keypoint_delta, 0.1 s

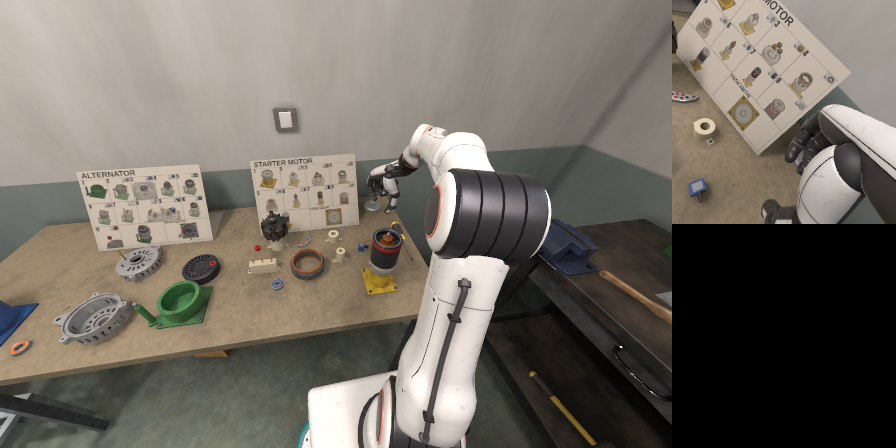R 165 498 681, 1 100 -8, -49 7 87, 35, tips 22 23 172, 24 97 156, 9 62 106, -14 57 94, -30 56 85. Base. Camera 655, 0 66 75, 100 0 0

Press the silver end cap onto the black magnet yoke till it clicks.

R503525543492501511509499495t501511483i500497500m500500500r500500500l500500500 B500500500
